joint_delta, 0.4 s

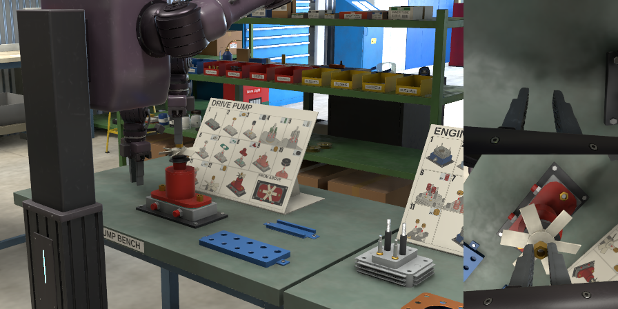R joints 109 8 -107 130 -67 5 -105, 257 1 211, 0 0 -100, 70 72 0, 16. L joints 82 57 -124 126 -58 -27 -40, 284 218 52, 0 1 -100, -22 -98 -1, 29. Torso joints 810. Base. Camera -908 -1270 574, 71 66 -23, 68 -74 -1

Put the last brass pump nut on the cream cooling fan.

R485503503495488492615495 L501500501499499502500500 B500500500
